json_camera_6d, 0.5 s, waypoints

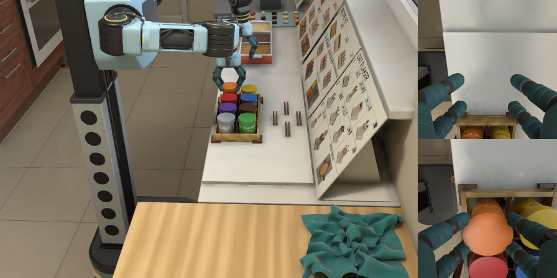R 74 -191 1812, 6 84 54, 99 0 -11, 37, tips 19 -26 130, 19 27 131, -19 28 131, -19 -27 131. L 125 -320 1937, 6 84 53, 99 1 -12, 51, tips 18 34 131, 19 -34 131, -19 -33 131, -19 34 131. Base. Camera 1673, -5 -84 -54
{"right": {"position": [0.074, -0.191, 1.812], "rotation": [0.098, -0.540, 0.836, 0.994, 0.003, -0.114], "gripper": 0.037, "thumb": [0.019, -0.026, 0.130], "index": [0.019, 0.027, 0.131], "middle": [-0.019, 0.028, 0.131], "ring": [-0.019, -0.027, 0.131]}, "left": {"position": [0.125, -0.320, 1.937], "rotation": [0.103, -0.538, 0.837, 0.993, 0.007, -0.118], "gripper": 0.051, "thumb": [0.018, 0.034, 0.131], "index": [0.019, -0.034, 0.131], "middle": [-0.019, -0.033, 0.131], "ring": [-0.019, 0.034, 0.131]}, "base": [0.000, 0.000, 0.000]}

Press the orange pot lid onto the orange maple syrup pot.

{"right": {"position": [0.075, -0.175, 1.822], "rotation": [0.097, -0.540, 0.836, 0.993, 0.003, -0.114], "gripper": 0.022, "thumb": [0.018, -0.003, 0.121], "index": [0.021, -0.010, 0.113], "middle": [-0.017, -0.010, 0.114], "ring": [-0.017, 0.010, 0.113]}, "left": {"position": [0.124, -0.320, 1.937], "rotation": [0.103, -0.539, 0.836, 0.993, 0.006, -0.118], "gripper": 0.051, "thumb": [0.019, 0.033, 0.131], "index": [0.019, -0.034, 0.131], "middle": [-0.019, -0.033, 0.131], "ring": [-0.019, 0.034, 0.131]}, "base": [0.000, 0.000, 0.000]}
